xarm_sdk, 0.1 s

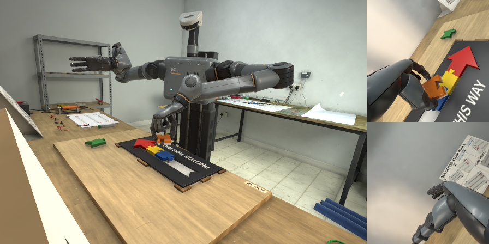R 514 -284 1214, 89 46 -2, 46 -88 -14, 96, tips 17 -13 122, 29 106 124, 6 107 125, -18 107 121. L 517 111 955, 11 8 -99, -74 67 -2, 29, tips 16 -13 124, 26 -73 125, 6 -45 64, -14 -42 56. Base. Camera 1140 483 1209, -88 -41 -26, -44 90 6
right.set_servo_cartesian([513.7, -283.8, 1213.8, -99.2, -82.1, -53.3])
right.set_gripper_position(850)
right.move_thumb(16.8, -12.7, 121.9)
right.move_index(29.1, 105.9, 123.5)
right.move_middle(5.6, 107.0, 124.6)
right.move_ring(-18.0, 106.8, 121.1)
left.set_servo_cartesian([517.4, 111.3, 955.5, -178.7, 7.7, -132.2])
left.set_gripper_position(261)
left.move_thumb(16.2, -12.9, 123.6)
left.move_index(25.9, -72.7, 124.9)
left.move_middle(5.6, -45.1, 63.8)
left.move_ring(-13.5, -42.2, 56.4)
base.move(0.0, 0.0, 0.0)

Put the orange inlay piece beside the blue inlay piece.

right.set_servo_cartesian([513.5, -283.7, 1213.9, -99.1, -82.1, -53.4])
left.set_servo_cartesian([528.2, 133.6, 952.4, -178.7, 7.7, -123.2])
left.set_gripper_position(123)
left.move_thumb(18.5, -27.1, 122.4)
left.move_index(24.9, -58.8, 121.9)
left.move_ring(-13.4, -42.2, 56.3)
base.move(-0.1, 0.0, 0.0)
